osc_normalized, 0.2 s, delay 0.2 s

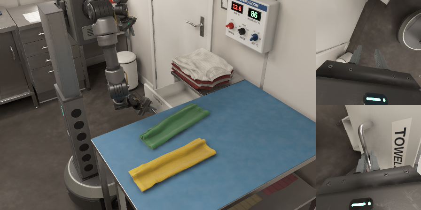R 341 -199 701, 77 3 -64, 64 3 77, 12. L 454 341 980, 26 0 -97, -91 -34 -24, 38. Base. Camera -402 -1751 1959, 36 73 -58, 88 -47 -4

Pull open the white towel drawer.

[-0.034, -0.001, 0.000, 0.000, 0.000, 0.000, 0.99, 0.000, 0.000, 0.000, 0.000, 0.000, 0.000, 0.31, 0.000, 0.000, 0.000]
